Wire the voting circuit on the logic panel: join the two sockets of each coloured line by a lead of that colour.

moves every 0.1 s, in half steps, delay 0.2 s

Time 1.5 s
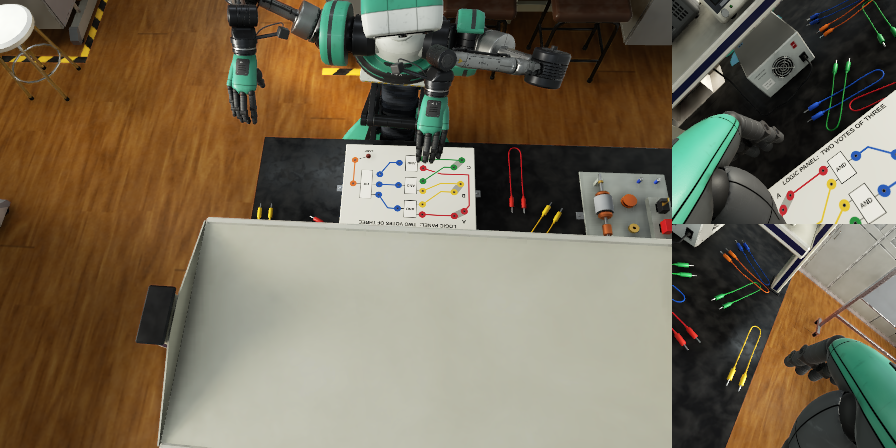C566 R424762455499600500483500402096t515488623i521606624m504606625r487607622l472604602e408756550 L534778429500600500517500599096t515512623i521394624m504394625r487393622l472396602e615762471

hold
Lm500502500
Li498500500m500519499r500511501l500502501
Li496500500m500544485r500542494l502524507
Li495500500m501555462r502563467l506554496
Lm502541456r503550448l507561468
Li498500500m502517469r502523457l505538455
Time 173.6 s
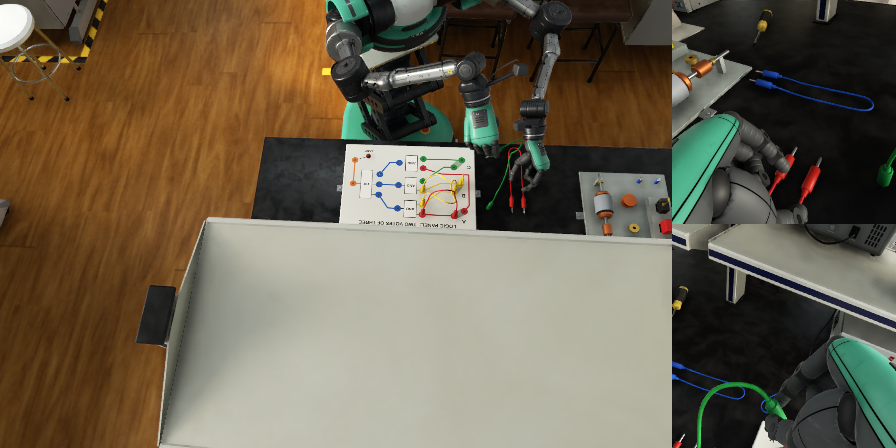C566 R573763411538592495491499400001t516536624i516558626m507544563r490543557l478541551e488759467 L609835424457582463435500576019t515476624i515429625m507456574r490460566l479461559e638797542

L443516463490500510500
L452506467
L461500472498498503500
L470496476499498502500
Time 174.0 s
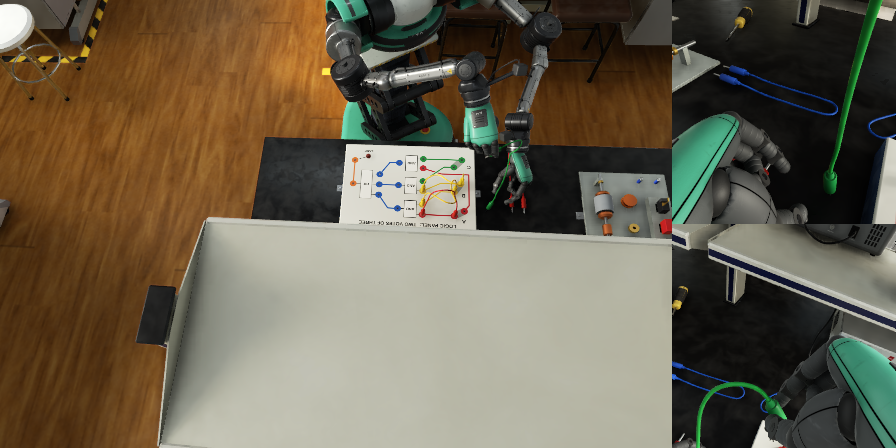C566 R573763411538592495491499400001t516536624i516558626m507544563r490543557l478541551e488759467 L596838415450576457435500576019t515476624i515429625m507456574r490460566l479461559e631801535

L478496483
L487496490
hold
hold
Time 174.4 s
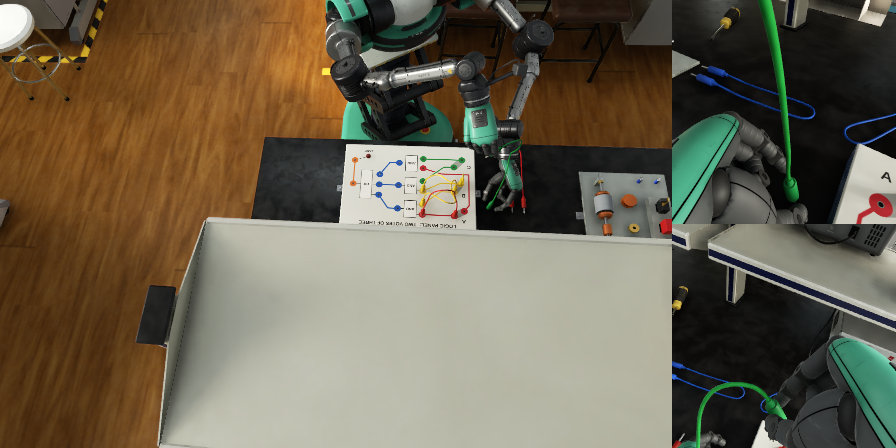C566 R573763411538592495491499400001t516536624i516558626m507544563r490543557l478541551e488759467 L589838410449574456435500576019t515476624i515429625m507456574r490460566l479461559e625802530

hold
hold
L502500504t500497500i499502500
L505500507t500495500i499504500
Li500505500
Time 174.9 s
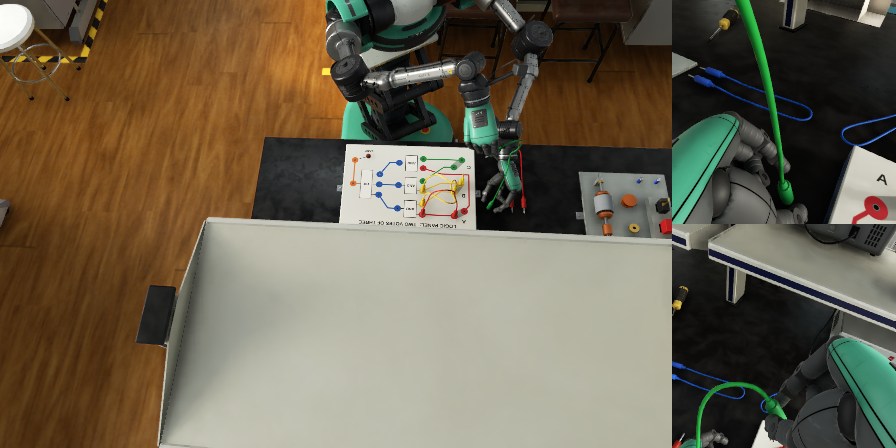C566 R573763411538592495491499400001t516536624i516558626m507544563r490543557l478541551e488759467 L589838409450574456434500576019t515476624i515429625m507456574r490460566l479461559e625802529

Lt500496500i500505500
L500500500t500497500i500505500
Lt500497500i500505500
Lt500497500i501505500
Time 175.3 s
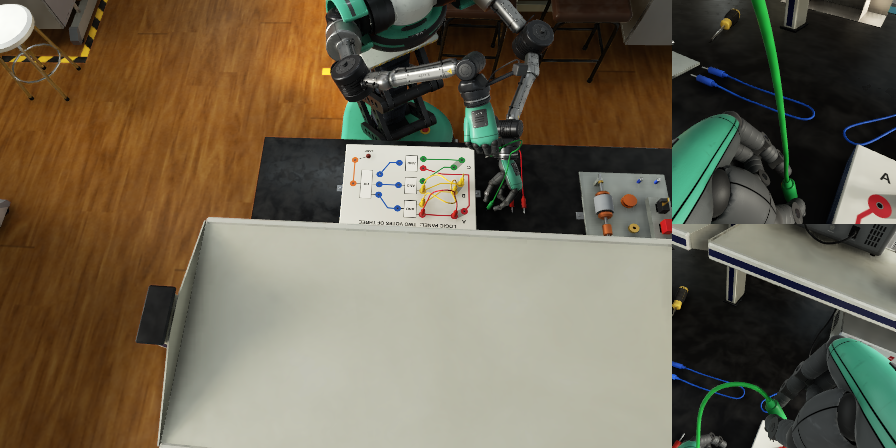C566 R573763411538592495491499400001t516536624i516558626m507544563r490543557l478541551e488759467 L589838410450574456434500575011t515471624i515435625m507456574r490460566l479461559e626802530

Lt500497500i501505500
Lt500496500i501505500
Lt500496500i500505500
Lt500501500i500501500
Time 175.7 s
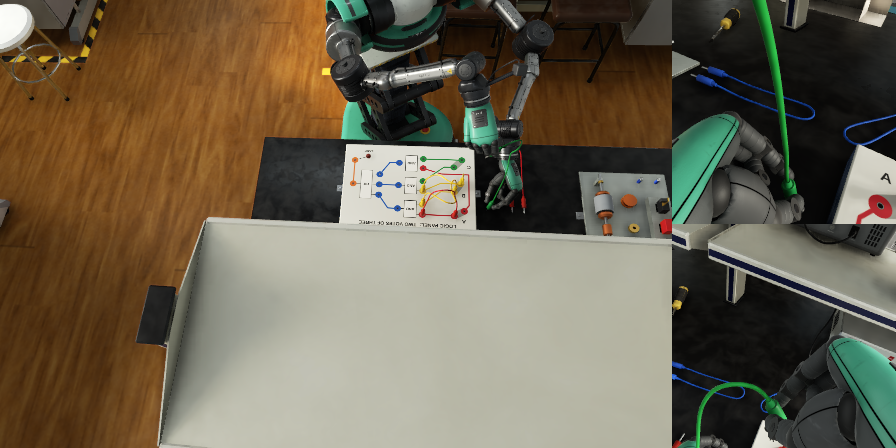C566 R573763411538592495491499400001t516536624i516558626m507544563r490543557l478541551e488759467 L589838410450574456434500575004t515468624i516441626m507456574r490460566l479461559e626802530

Lt500494498i501507497m500500499r500500499
Lt501488496i502513495m500500497r500500497l500500497
Lt502482494i503516493
Lt502483494i503515494m500500497r500500497
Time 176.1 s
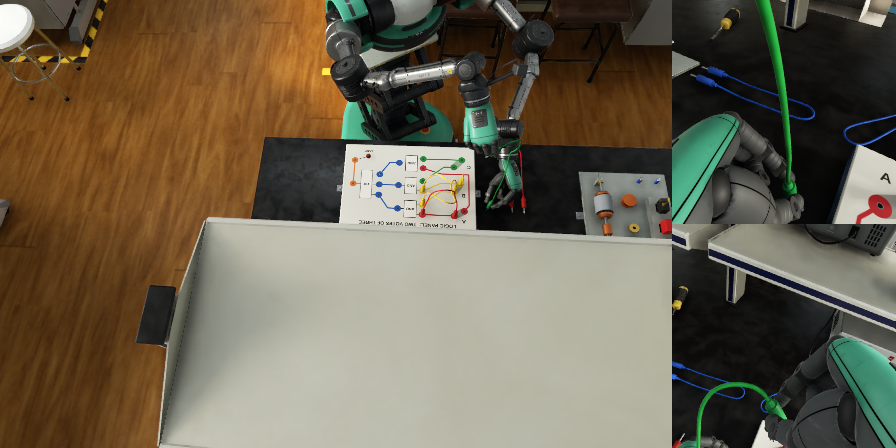C566 R573763411538592495491499400001t516536624i516558626m507544563r490543557l478541551e488759467 L589838410450574456434500575002t515467624i516443625m507456574r490460565l479461559e626802530

Lm500500497r500500497l501499498
Lt501489497i501510497m500500497r500500497l501499498
Lt501494498i500506498m500500497r500500497l501499498
R498500503 L500496500m500500497r500500497l500500498
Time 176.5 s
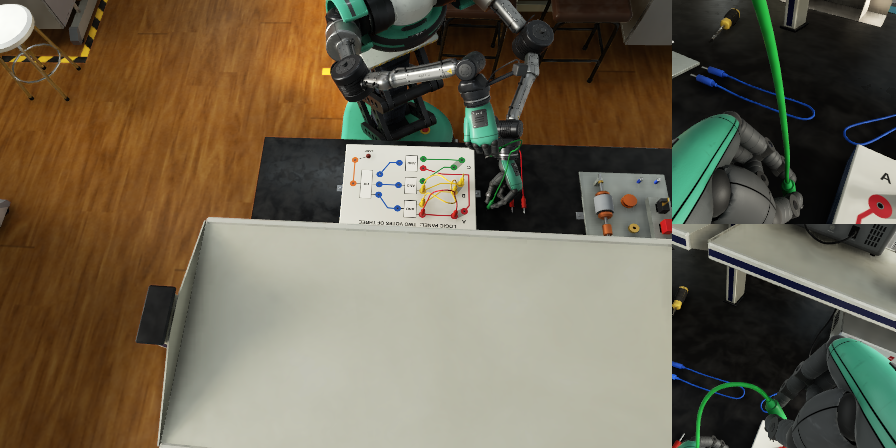C566 R573763411538592495491499400001t516536624i516558626m507544563r490543557l478541551e488759467 L589838410450574456434500575000t515465624i517444625m507456569r490460561l479460556e626802530

R485504509501502496500 L499490502m500500497l500500498
R469508516502504494500 L499480502m500500497r500499498l500500498
R448516528505506491500 L499470502500502500500
R433524539506508487500 L498462506499504502500e510480503
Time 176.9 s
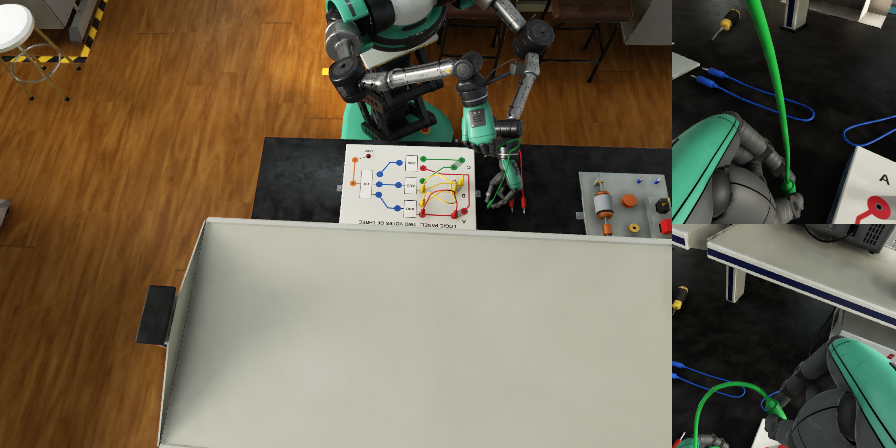C566 R572764412540592495490499401001t516536624i516558626m507544563r490543557l478541551e486760467 L589837410450574456434500575002t515466624i516443625m507456566r491460558l479460553e626801530

R420538549507508485500t500511497i501489497 L495464516499510502500m500499499r499499499l500499499
R416552558507506488500t501513496i502488496r500500499 L490472525498518503500
R419570561506504489500t501514496i502486495 L488480531499526504500
R427584554503504490500t501515495i503484494m500501500e388546532 L490482535499528504500
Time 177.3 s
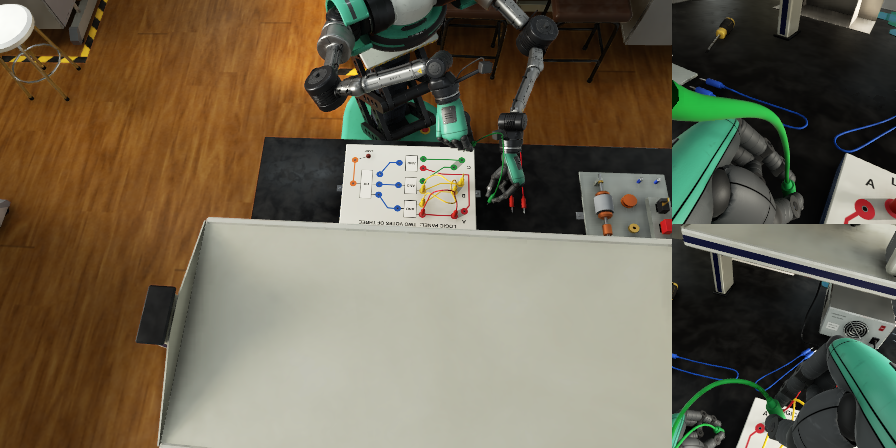C566 R558770421548588496484504401001t516536624i516559626m507544563r490543557l478541551e469766466 L588830412447574458438500579002t515466624i516443625m507455564r490459557l479459552e628798531

R427596537499508482500t502517494i503483493r500501499e383548548 L489482537498528506500t501492498i501507498r500499500
R427604521497512472500t501518493i503482493l500500499e380550566 L485484539498528506500i501506498
R432608512492512465500e382544582 L483484538498528506500t501491498i501508498m500500499r500499499
R440614509487512464500e401532587 L486488537499528504500t500492498
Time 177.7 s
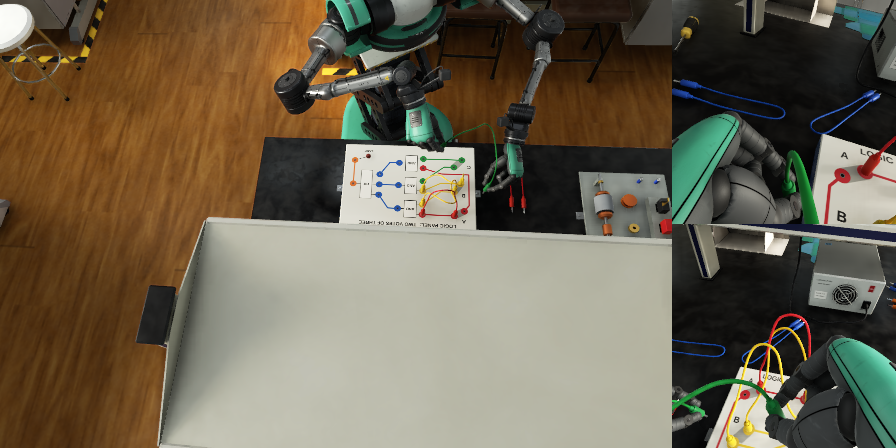C566 R543788430557582493480506402000t516536624i516558626m507545563r490543556l478541551e445777472 L586827420437571469455499589002t515466624i516443625m507455564r490458557l478459551e633798536

R455608505485510468500e424518577 L486486537499530504500t500493498i501507497
R471598505485508473500 L486484537498530506500t501492498i502509497
R490584503491504483500 L488486534498526506500t501493498i501507497
R508568499495502491500 L489486527498522503500
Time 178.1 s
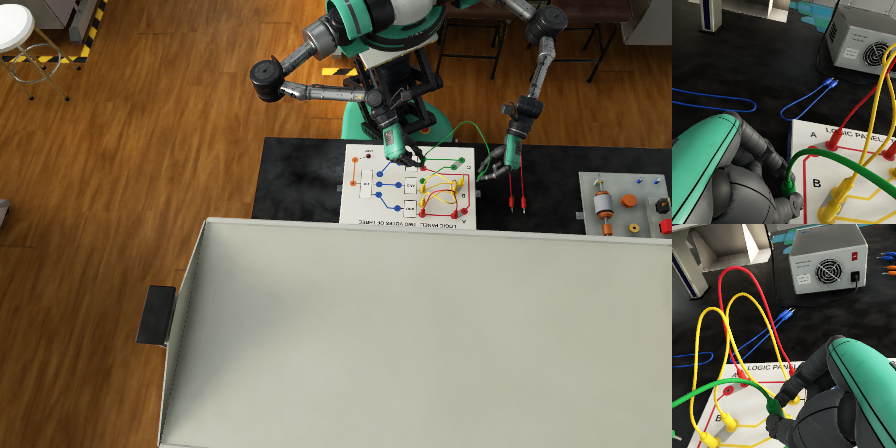C566 R532810431574565481473502404000t515537624i516558626m507545563r490543556l478541550e424784489 L582823428430569482474499597002t515466624i516443625m507455563r490458556l478459551e636798540

R518550494 L491492521499518502500
R519536495t501512496i502487495 L493494515500512503500m500500501
R511520496t501508498i501491497
Rl500500501
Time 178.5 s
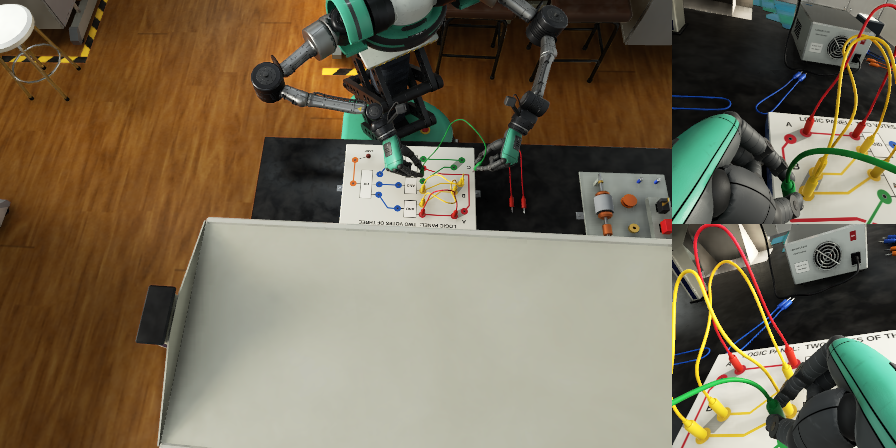C566 R534823430578559477472500404000t515537624i516558626m507545563r490543556l478541550e423787491 L579821434426567492489500599002t515466624i516443625m507455563r490458556l478459551e638800542

Rr500500501
hold
hold
hold
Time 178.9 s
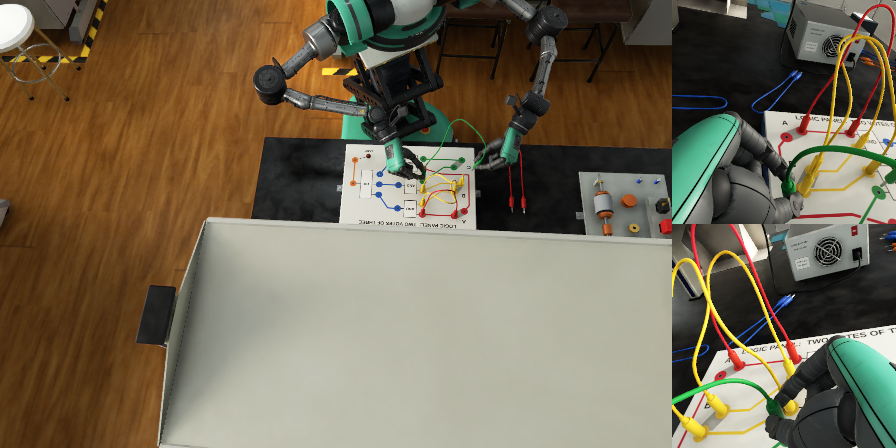C566 R535825430577559477472500404001t515536624i516558626m507545563r490543556l478541551e425789489 L579821435426567493490500600002t515466624i516443625m507455564r490458556l478459551e638800542

R500498500
hold
R500498500
hold
R500498500
hold
R502500501
R502502504503500502500
R502506504503500505500
R502506504504500508500
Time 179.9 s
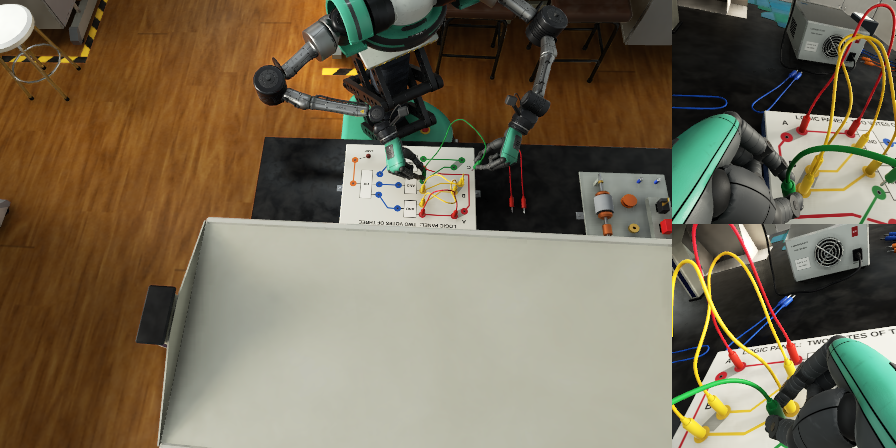C566 R535825430577559477472500404001t515536624i516558626m507545563r490543557l478541551e425789489 L579821435426567493490500600002t515466624i516443625m507455564r490458556l478459551e638800542

R502506504
R500504503
R500506500
R500508500
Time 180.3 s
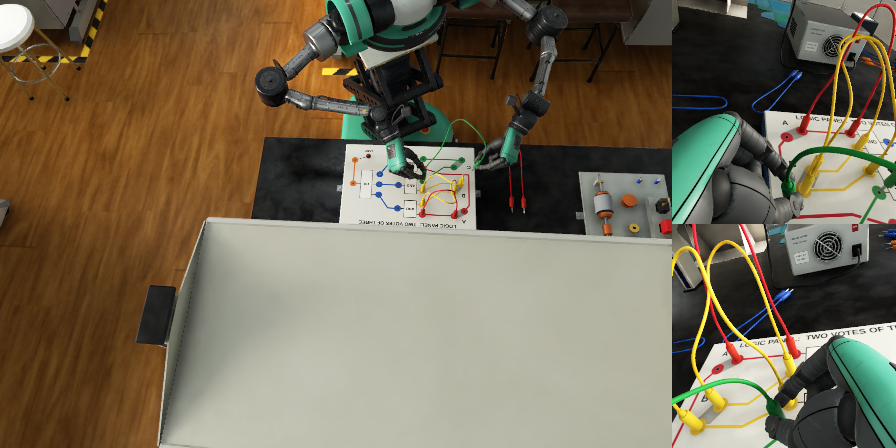C566 R535826431575563479472502404001t515536624i516558626m507545563r490543557l478541551e426789488 L579821435426567493490500600002t515466624i516443625m507455564r490458556l478459551e638800542

R500508500
R500506500
R500504500
R499504502
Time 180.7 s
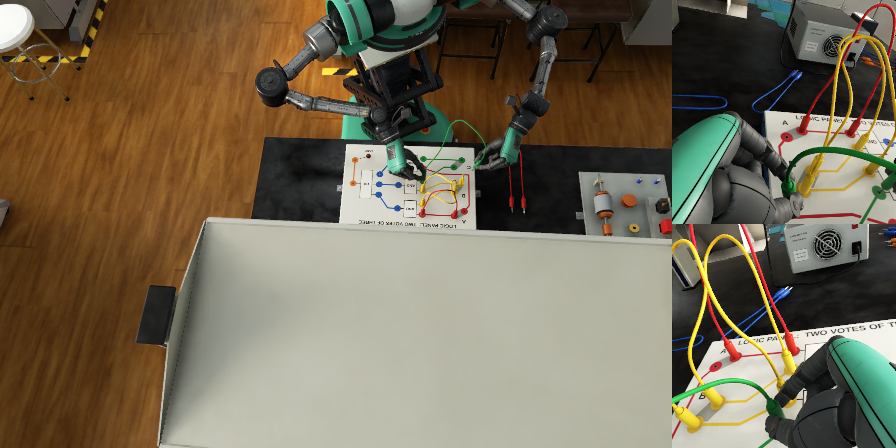C566 R535828431575563479472502404001t515536624i516558626m507545563r490543557l478541551e426789488 L579821435426567493490500600002t515466624i516443625m507455564r490458556l478459551e638800542

R499506502
R499506502
R502506501
Rt501511496i502490497
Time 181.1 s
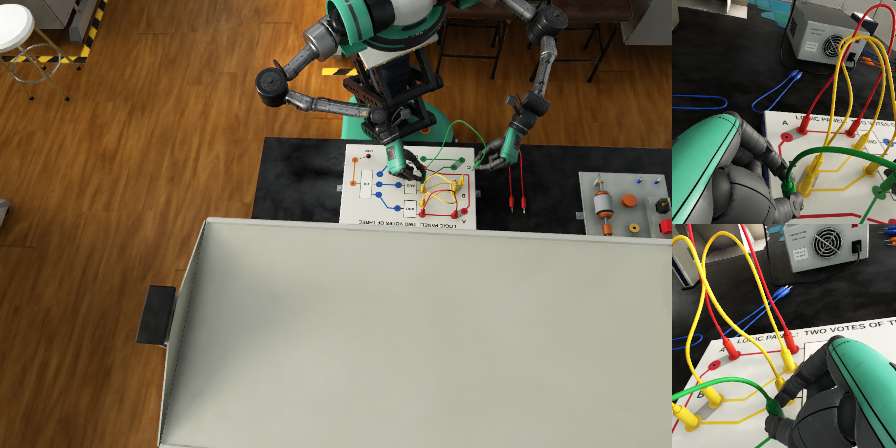C566 R535829431575563479472501404001t516536624i516558626m507545563r490543557l478541551e426790488 L579821435426567493490500600002t515466624i516443625m507455564r490458556l478459551e638800542

Rt501513495i502488496
Rt501514495i502486495r500500499
Rt500515495i502484495 Li501506499
R500504500t501519493i503481493
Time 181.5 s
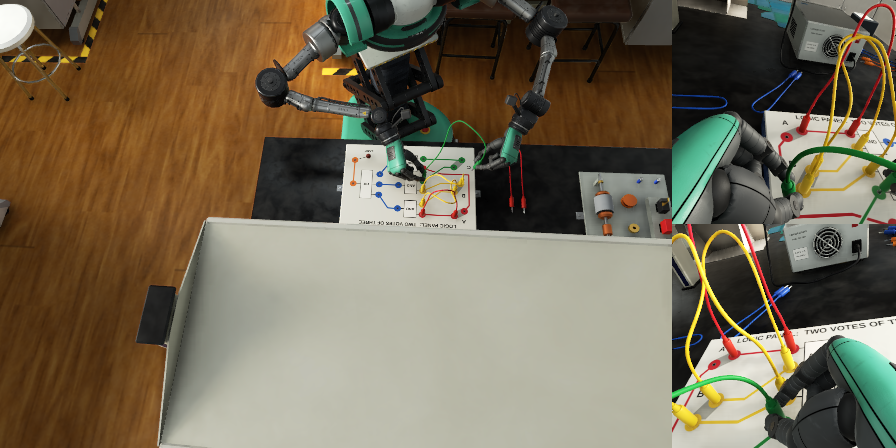C566 R535829431575563479472501404001t516536624i516559626m507545563r490543557l478541551e426790488 L579821435426567493490500600002t515466624i516443625m507455564r490458556l478459551e637800542

R500506500
R499508502
R499510502
R502512501
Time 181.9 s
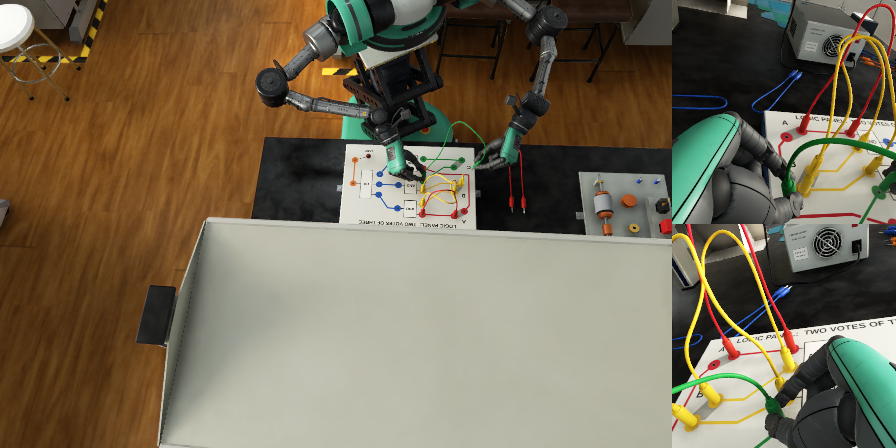C566 R535829431575563479472501404000t516537624i516558626m507545563r490543556l478541551e426790488 L579821435426567493490500600002t515466624i516443626m507455564r490458556l478459551e637800542

R502512501
R502508501
R499510502
hold
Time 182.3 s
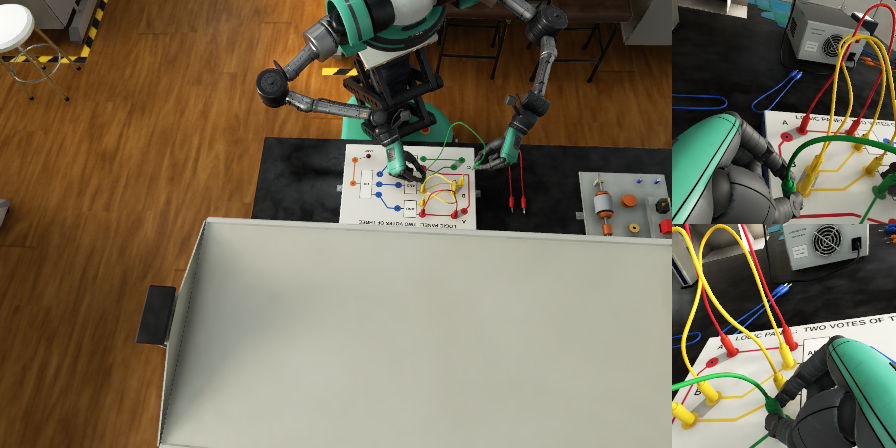C566 R535831431575563479472501404000t516537624i516558626m507545563r490543556l478541551e426790488 L579821435426567493490500600002t515466624i516443626m507455564r490458556l478459551e638800542

hold
hold
R502504501t500514495i503485495
R502498501503500502500t500505499i501495499
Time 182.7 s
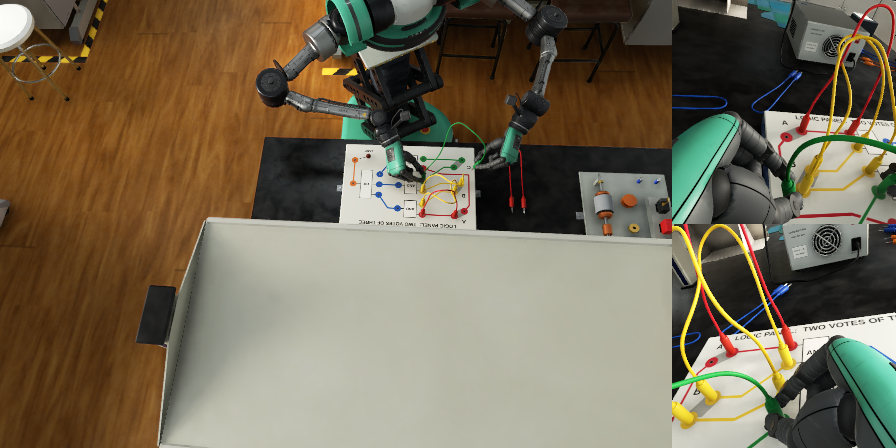C566 R535831431575562478472501404000t517537624i516558626m507545563r490543556l478541551e426790488 L579821435426567493490500600002t515466624i516443626m507455564r490458556l478459551e637800542

R503494500504500508500t500499500i500501500
R506490499503500515500t500499500i499501500
R508480499505500522500t500498500i499501500
R508470499507500526500t499502500i501494499m499498511r500497510l501498508
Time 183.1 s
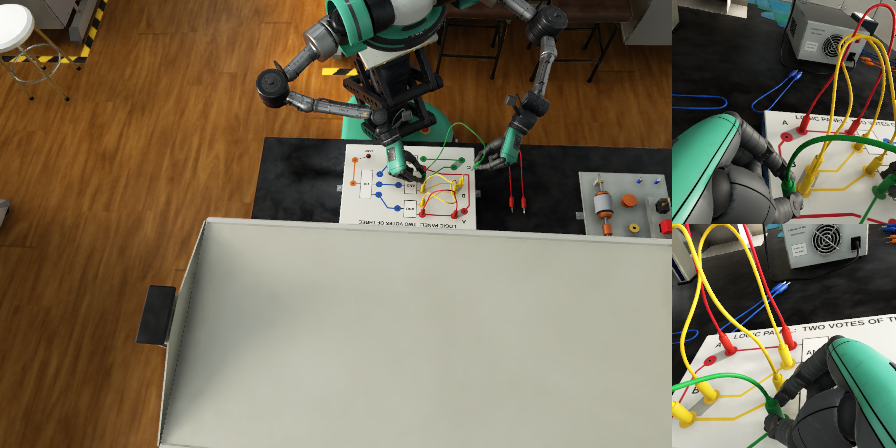C566 R535831431572566479471502404003t516535624i516560626m507545563r490543556l478541551e427790488 L579821435426567493490500600002t515466624i516443626m507455564r490458556l478459551e638800542

R508472499508500529500t500507498i502490497m499498510r500497509l501498507
R506482499507500526500m500499505r500499504l501499503
R503492500505498517500m500501498r500501498
Rt500505499m500500497r500500497l500500498
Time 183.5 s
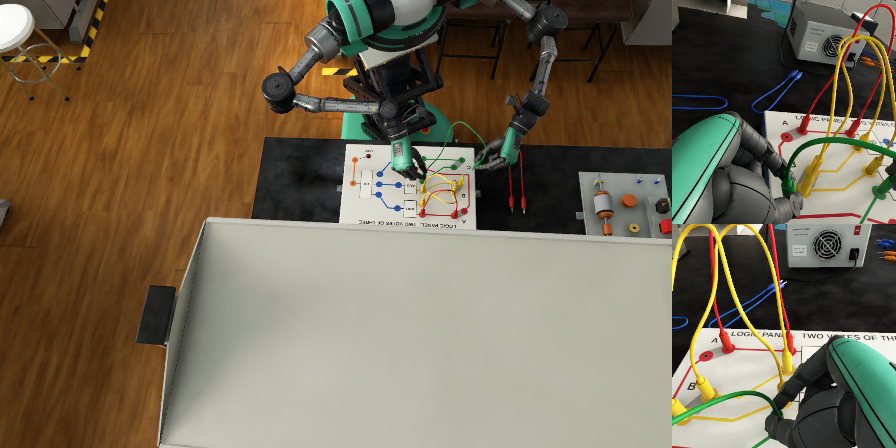C566 R536826431559579483471501404000t515537624i517555625m506543572r490540564l479539558e432790482 L579821435426567493490500600002t515466624i516443626m507455564r490458556l478459551e638800542

Rt500504499m500500497r500500497l500501498
Rr499501498 Li501507497
R500500500m500500498
R500502500
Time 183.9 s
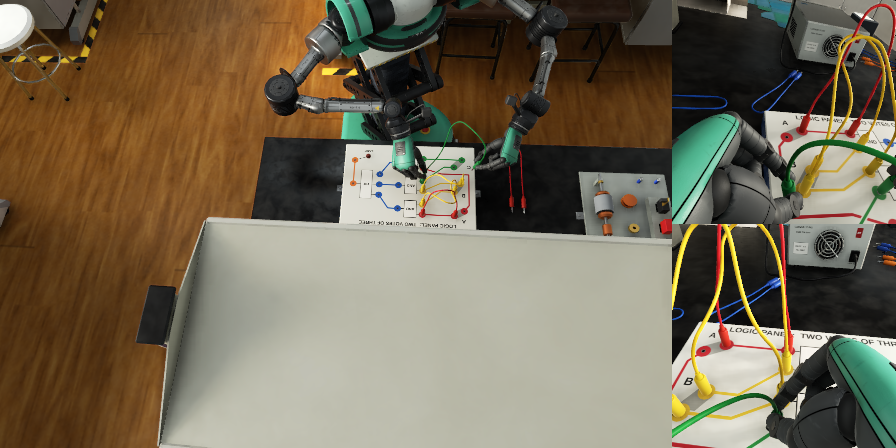C566 R536826431555582485472501404000t515537624i517555625m506544568r490541560l478540555e434789480 L579821435426567493490500600002t515466624i516443626m507455564r490458556l478459551e638800542

R499506502
R499512502
R499516502t500505499i500495499l501500499
R499518502t500506498i500494498m500500499r500500499e500500500
